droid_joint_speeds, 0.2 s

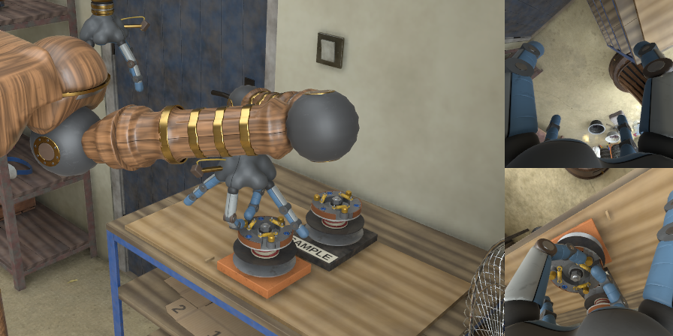R joints 83 103 -99 137 92 -74 49, 454 -382 134, 0 0 -100, 100 6 0, 20, tips 0 -20 163, 146 0 158, 0 19 163, -144 0 160. L joints 45 101 -79 102 -77 98 -30, 665 187 312, 0 0 -100, 0 -100 0, 195, tips 0 110 179, 110 0 179, 0 -110 179, -110 0 179. Torso joints 300. Camera -689 -1043 900, 79 44 -43, 50 -87 2

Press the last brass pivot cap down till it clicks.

[0.01, 0.03, 0.06, 0.00, 0.06, -0.02, -0.01, 0.87, 0.000, -0.025, -0.005, 0.000, 0.000, 0.000, 0.000, 0.029, 0.000, 0.000, 0.000, 0.000, 0.00, 0.00, 0.00, 0.00, 0.00, 0.00, 0.00, 0.00, 0.000, 0.000, 0.000, 0.000, 0.000, 0.000, 0.000, 0.000, 0.000, 0.000, 0.000, 0.000, 0.001]
